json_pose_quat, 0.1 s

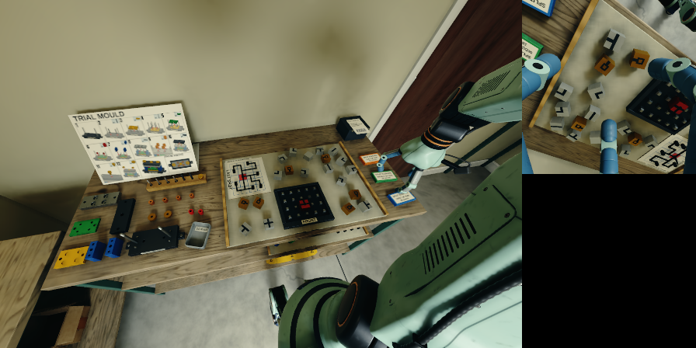R 291 -287 221, 0 0 -100, -7 100 0, 86, tips 0 -57 147, 42 24 147, -42 24 147. Base. Camera 44 197 682, 58 -11 -80, -18 -98 0
{"arm": {"position": [0.291, -0.287, 0.221], "rotation": [0.001, 0.034, -0.999, -0.002], "gripper": 0.086, "thumb": [0.000, -0.057, 0.147], "index": [0.042, 0.024, 0.147], "middle": [-0.042, 0.024, 0.147]}, "base": [0.000, 0.000, 0.000]}

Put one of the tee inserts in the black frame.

{"arm": {"position": [0.290, -0.284, 0.190], "rotation": [-0.003, 0.047, -0.999, -0.001], "gripper": 0.067, "thumb": [0.000, -0.047, 0.147], "index": [0.032, 0.018, 0.147], "middle": [-0.032, 0.018, 0.147]}}
